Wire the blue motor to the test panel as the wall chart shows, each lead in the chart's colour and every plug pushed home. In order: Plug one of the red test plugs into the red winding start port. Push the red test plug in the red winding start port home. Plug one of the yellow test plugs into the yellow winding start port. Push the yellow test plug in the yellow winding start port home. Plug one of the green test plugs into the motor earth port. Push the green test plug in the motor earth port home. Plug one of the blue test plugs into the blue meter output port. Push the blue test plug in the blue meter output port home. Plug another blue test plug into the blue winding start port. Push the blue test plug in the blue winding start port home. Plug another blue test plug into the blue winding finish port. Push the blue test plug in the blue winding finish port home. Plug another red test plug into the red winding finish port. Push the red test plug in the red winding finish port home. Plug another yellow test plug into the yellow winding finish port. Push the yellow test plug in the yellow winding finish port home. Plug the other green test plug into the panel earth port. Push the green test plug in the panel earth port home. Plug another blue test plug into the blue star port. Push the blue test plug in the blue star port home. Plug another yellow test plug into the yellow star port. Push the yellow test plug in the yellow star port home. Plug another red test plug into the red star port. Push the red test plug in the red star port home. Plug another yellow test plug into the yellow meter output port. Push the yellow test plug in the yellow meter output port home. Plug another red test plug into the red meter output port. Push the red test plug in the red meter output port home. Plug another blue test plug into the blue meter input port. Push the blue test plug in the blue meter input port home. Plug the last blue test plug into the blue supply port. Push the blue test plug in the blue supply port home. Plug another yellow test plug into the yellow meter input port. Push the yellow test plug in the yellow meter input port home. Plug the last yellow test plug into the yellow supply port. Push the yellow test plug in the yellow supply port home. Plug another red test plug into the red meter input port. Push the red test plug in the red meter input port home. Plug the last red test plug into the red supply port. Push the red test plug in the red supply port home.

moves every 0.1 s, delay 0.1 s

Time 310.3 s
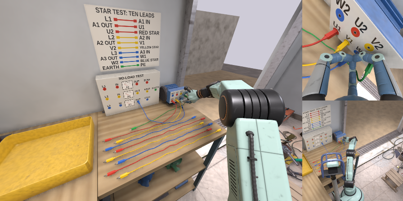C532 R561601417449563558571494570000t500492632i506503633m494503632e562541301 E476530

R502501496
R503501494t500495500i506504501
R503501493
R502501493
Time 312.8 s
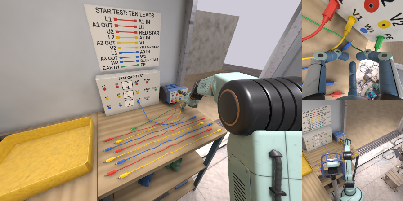C532 R568603405503578562588468536019t500482632i515509633m485509633e549528285 E476530

R494510510
R491515514500499500500
R490517516
R493517512500499500500t500500501
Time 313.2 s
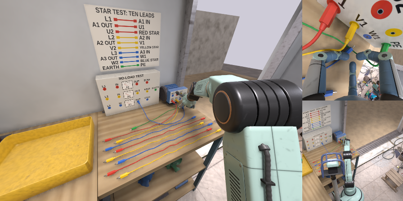C532 R565608410502578562587468537019t500482632i515509633m485509633e549531289 E476530

R497516507
R499511503
R500508501
hold
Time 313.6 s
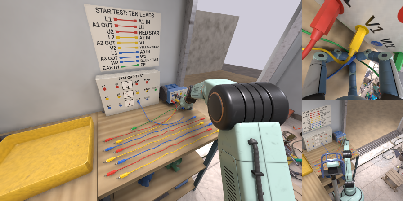C532 R563614413502579562587468537019t500482633i515509633m485509633e550534294 E476530

R500502500
hold
hold
Rt500499500m500499500
Rt500505500i496497500m504497500
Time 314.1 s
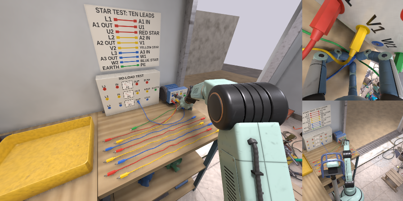C532 R563614413502578562587469537019t500483633i515509633m485509633e550534294 E476530

hold
Ri496497500m504497500
Rt500500499i499499499m501499499
Rt500503498i496498498m505497497
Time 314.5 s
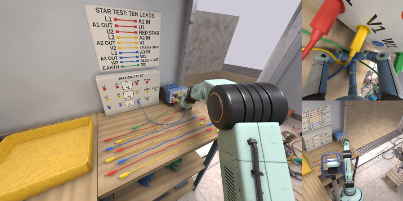C532 R563615413502578562587468537012t500486633i512507633m488508634e550534294 E476530

Rt500504497i495497497m506496496
R500499500
R500495500
R503487498m503497498
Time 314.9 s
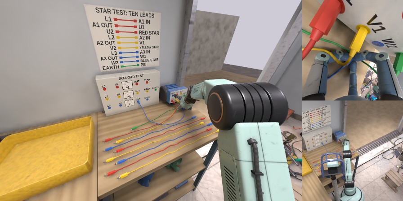C532 R563614413502579562587468537010t500487632i511506632m490508632e550534294 E476530

R507478495t500503499i498499498m502497498
R510475493
R510477493m503497498
R507483495i497498498
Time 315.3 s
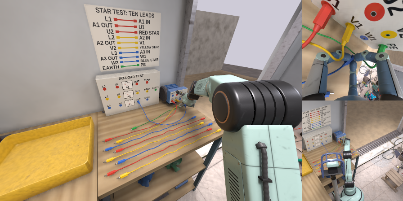C532 R566605411502578562587468537010t500486633i511506632m489507632e550532290 E476530

R504492498t500504497m504496497
Ri497498498
Ri497498498
hold
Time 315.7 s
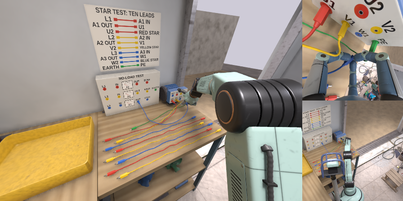C532 R568602410502578562587468537009t500487633i510506631m490507633e550530288 E476530

R497504502
R493512505
R491519507
R490522507
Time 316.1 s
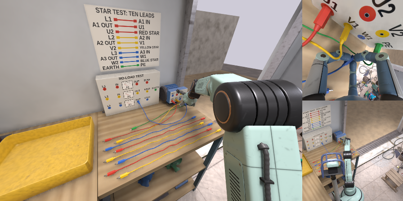C532 R566606411502578562587468537009t500486633i510506631m489507633e550531290 E476530

R492521506
R497516503
R500510500t500504498
Rt500503498i498499499m503497498
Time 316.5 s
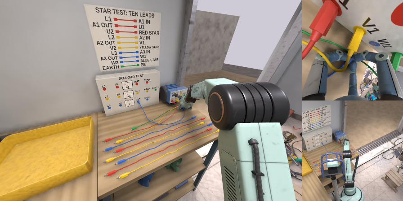C532 R564614413502579562587468537009t500487633i510506631m489507633e550534293 E476530

hold
hold
Ri499499499m502497498
Rt500500499i501501500m499499499
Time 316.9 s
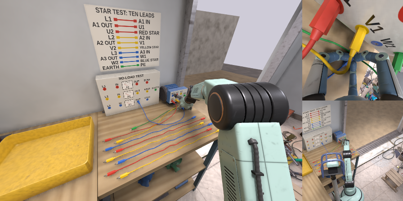C532 R564614413502578562587468537009t500487633i510506632m489507633e550534294 E476530

Rt500497500i504502501m496501500
Rt500496500i505503501m495501500
Rt500496500
Rt500498500m498501500
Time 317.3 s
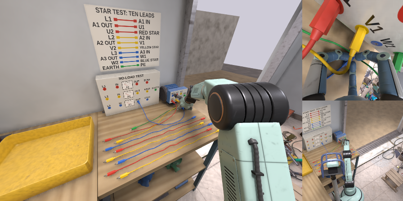C532 R564614413502578562587468537016t500484633i514508632m486508632e550534294 E476530

hold
hold
R500497499
R500490497
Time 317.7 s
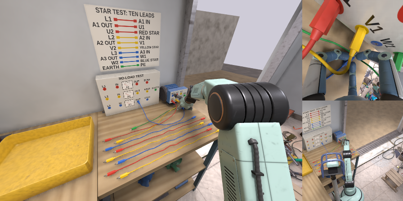C532 R564614413502578562587468537019t500482633i515509633m485509632e550534294 E476530

R500484493
R499480488
R499480486
R500484487
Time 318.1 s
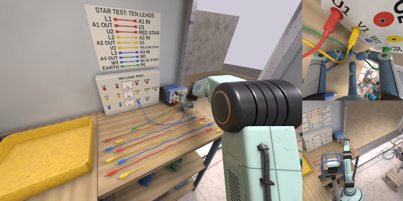C532 R563607409502578562587468537019t500482633i515509633m485509632e549531289 E476530

R500489491
hold
hold
hold
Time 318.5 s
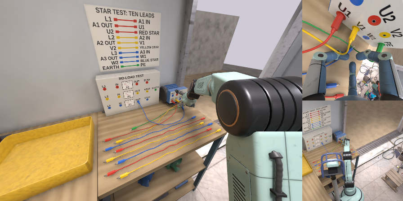C532 R563603406502578562587468537019t500482633i515509633m485509632e548528285 E476530

hold
R501506505500498500500
R502512511500497500500
R502517516500496500500
R501519517500495500500
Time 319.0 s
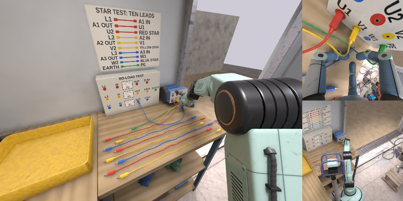C532 R564606408501579562586468539019t500482633i515509633m485509632e549530288 E476530

R501519513
R500517508
R499512503
R500507501
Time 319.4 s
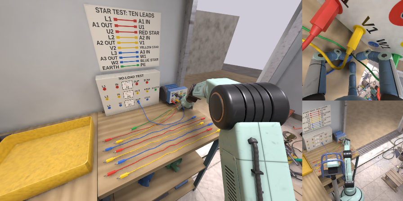C532 R564614414498579562584468543019t500482633i515509633m485509632e551535295 E476530

R501504500
R501504500500499500500
hold
hold
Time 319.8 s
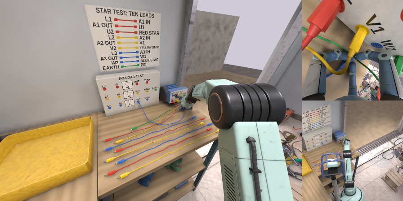C532 R564615414497578562584468543019t500483632i515509633m485509632e551535295 E476530

Rt500505501i496497500m503498501
hold
Rt500505500i496497500m504497500
Rt500499500i495498500m500499500
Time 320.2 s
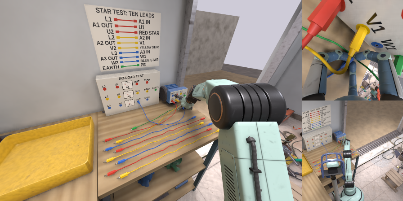C532 R564615414497579562584469544013t500486633i513507633m487508633e551535295 E476530

Ri495498500
Rt500499500i495498500
Ri495497500
Rt500501499i498499498m502498498
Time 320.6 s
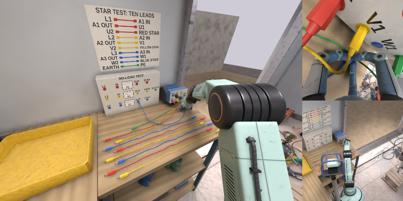C532 R564615414497578562584468544009t500486632i508505633m488508633e551535295 E476530

Rt500504498i496497496m505496497
hold
hold
R500499500
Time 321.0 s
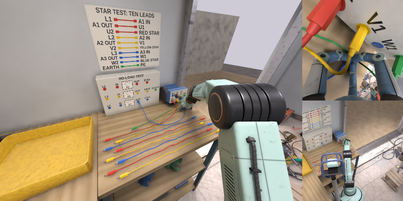C532 R564615414497578562584468544006t500487632i505503631m489508632e551535295 E476530

R501494500
R505484497i498499499
R509476494t500503499i499500500m503497498
R510475494
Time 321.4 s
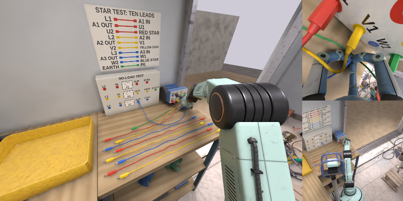C532 R565612413497579562584468544006t500486633i505503631m489508633e551534294 E476530

R509479495
R505488497i499499499
R502496498
hold
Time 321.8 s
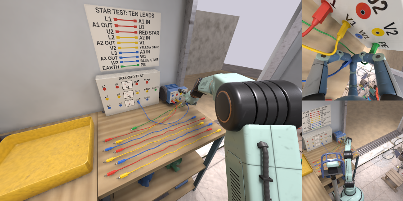C532 R568603411497578562584468544006t500487633i505503631m489508633e552532290 E476530

Rt500504498i498499499m504496497
R499501501t500504497i497499498m505496496
R495508503
R491515506
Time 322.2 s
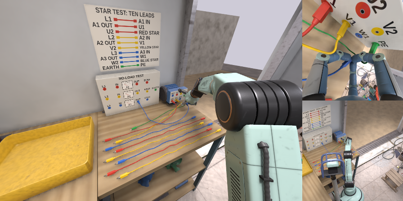C532 R568603411497578562584468544006t500487633i505503631m489508633e552532290 E476530

R490520507
R490521506
R494517503
R498511501
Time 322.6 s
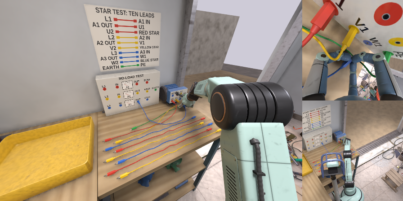C532 R564611414497579562584468544006t500487633i505503631m489508633e551534294 E476530

R500506500t500503498i499499499m504496497
hold
hold
hold
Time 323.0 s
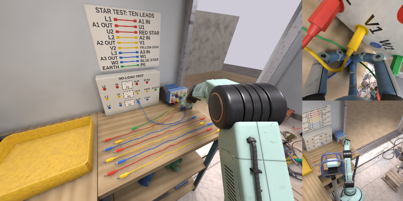C532 R564614414497578562584468544006t500487633i505503631m489508633e551535295 E476530

Ri499500500m503497498
Rt500500499i504502501m500498499
Rt500497500i508505502m497500500
Rt500496500i510506502m496501500
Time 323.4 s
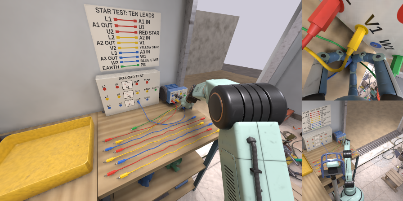C532 R564614414497578562584468544007t500486633i506504631m489508633e551535295 E476530

Rt500496500m496501500
Ri504502500
hold
hold
R500497499
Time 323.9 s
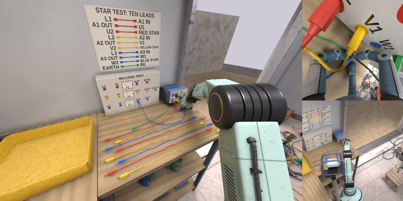C532 R564614414497578562584468544019t500482633i515509632m484509633e551535295 E476530

R500490497
R500484493
R500479488
R501480486
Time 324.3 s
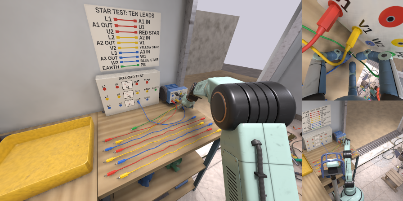C532 R564609412497578562584468544019t500482633i515509632m484509633e551533292 E476530

R501484487
R501490491
R500496496
hold
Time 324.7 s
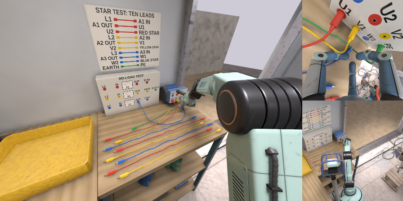C532 R564603407497578562584468544019t500482633i515509632m484509633e550529287 E476530

hold
hold
R500505503500503500500
R500512507500506500500
R500518509500508500500
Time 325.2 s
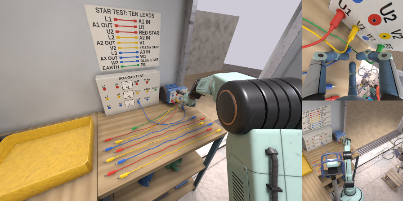C532 R564604408499578562585468542019t500482633i515509632m484509633e549529287 E476530

R500521510500508500500
R499519508500505500500t500501500
R500516504500503500500
R500511501
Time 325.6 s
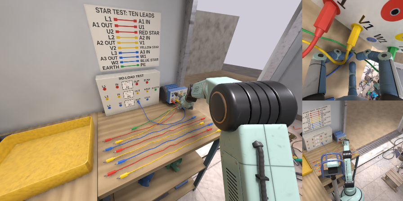C532 R564612411505579562589468534019t500482633i515509632m484509633e549533292 E476530

R500507501
hold
Rt500499500
hold
R500503500
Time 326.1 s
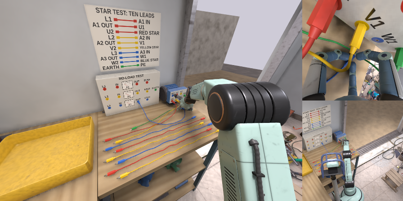C532 R564615412505578562589468532018t500483632i515509632m485509632e549534293 E476530

hold
Rt500504501i496498500m504498500
hold
Rt500504500i496498500m504497500
R501503501t500502500i496498500m504497500
Rt500499500i496498500m499499500
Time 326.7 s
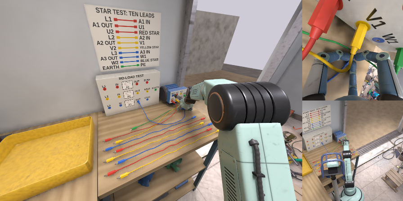C532 R564615412505579562589469532011t500486633i511507633m488508633e549533293 E476530

Ri496497500
Ri496497500
Rt500502499i499499499m503498499
Rt500505498i497498497m506496497
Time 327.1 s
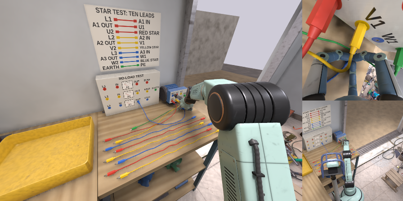C532 R564615412505578562589469532009t500485633i508505633m488507633e549534293 E476530

Ri497499497
R500502500t500504498
R501498500i499500499
R502493500m504495496
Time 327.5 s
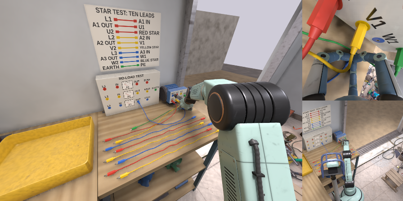C532 R564615412505579562589469532007t500487633i507504630m490508633e549534293 E476530

R505484497i501500501
R508476493i499499500m503496497
R509475492
R508479493
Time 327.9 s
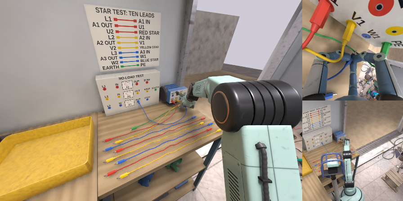C532 R567607410505578562589468532007t500486633i507504630m490508633e549532290 E476530

R505488496t500503498
hold
hold
hold
R500495499500497503500
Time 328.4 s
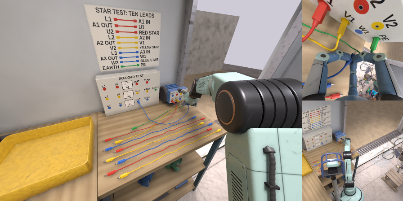C532 R569603408505578562589468532007t500486633i506504631m490508633e550530287 E476530

R500489498501494506500
R499486497502491510500
R498487496502487514500
R498493497501485517500
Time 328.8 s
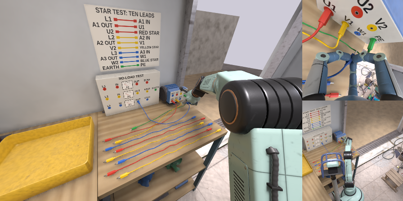C532 R568599407494578563589475539006t500486633i506504630m490508633e551529286 E476530

R498501499501485517500t500504498m504496497
R496507503501488514500i499499499m505496496
R496510506501491510500i498499499
R496508507500495506500i499500500m504496497
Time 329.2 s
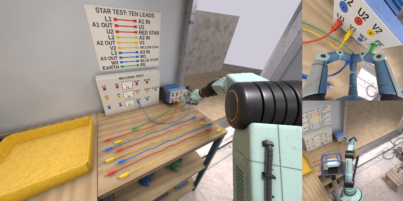C532 R566598407464572559582494557006t500487633i506503630m490508633e557532291 E476530

R497504506t500503498
R498501503i500500501
hold
hold
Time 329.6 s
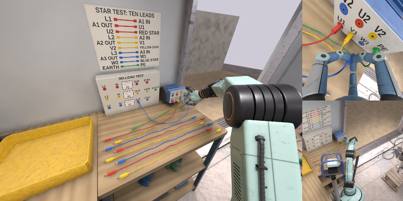C532 R564600409458570558580499560006t500487633i506503630m489508633e560535295 E476530

hold
R498501504500499500500
R496501508
R495501511501499500500
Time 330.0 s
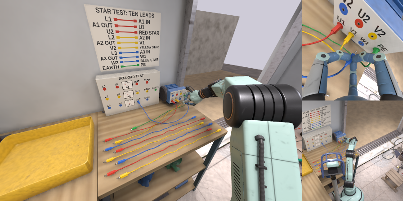C532 R564601410457570557580499561006t500487633i506503631m490508633e560536296 E476530

R495501511501498500500
R495501510
R496501509
R497500506
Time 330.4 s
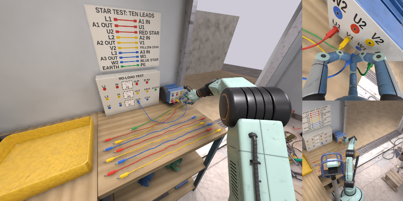C532 R562601415456570557578498562006t500487633i506503631m490508633e560538299 E476530

R499500504
R499500503
hold
hold
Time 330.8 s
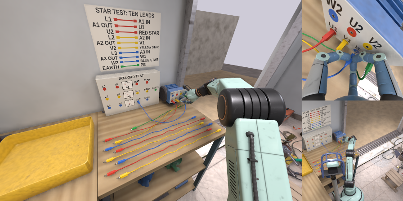C532 R561601417456570557578498562006t500487633i506503630m489508633e560540301 E476530

Rt500504498i499499500
R500500501501500500500t500506496i497498498m507495495
R500499501505501502500t500509494i493496495m511492491
R500498501508503504500t500512492i490494492m515490488
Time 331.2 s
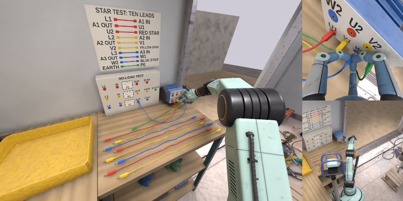C532 R561601417456569558578498562006t500487633i505503630m489508633e560540300 E476530

R500498501508503504500m515490487
R500498502507503503500
R500498504505502502500m516489487
R498499505t500513491
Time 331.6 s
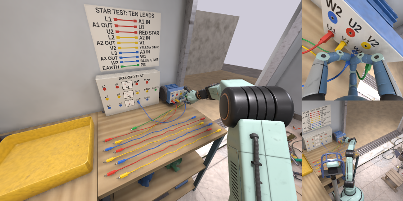C532 R561600417455559567581495558003t500487634i501501626m489508634e560537298 E476530

hold
hold
R500499501500500500500i494497497
Rt500509493i499499500m512492490
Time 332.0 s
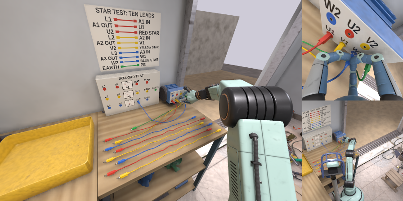C532 R561600418455559567581495559002t500487634i501501626m489508634e560538298 E476530

R501499500t500502497i508504504m503497495
R501500498500500500500t500496499i514508506m496501498
R502501495499496499500t500495499i515509507m495501498
R503502492499492497500i510506504m494501499
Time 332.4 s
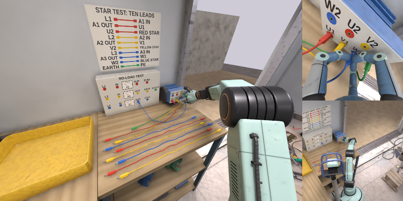C532 R561600417454559566580495559010t500485633i509505630m488508632e560537298 E476530

R503503492498490497500
R502502493498491498500m499500501
R502502495499495498500m500500501
hold
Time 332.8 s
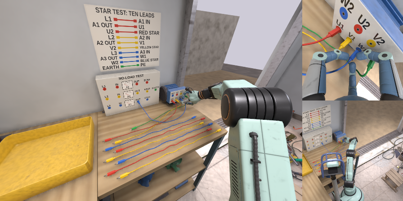C532 R562601414449563559572494569020t500482633i516509633m484509632e562539299 E476530

Rt500501500
hold
Rt500505500i496497500m505498500
Rt500505500
Ri496497500m505497500
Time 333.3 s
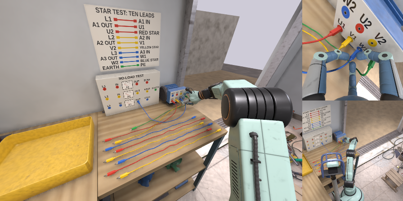C532 R562601413449563559572493570018t500483633i515509633m485509633e562539299 E476530

Rt500504500i495498500m505497500
Rt500504500i495498500m505497500
Rt500504500i495498500m505497500
Rt500502498i497498498m503498497
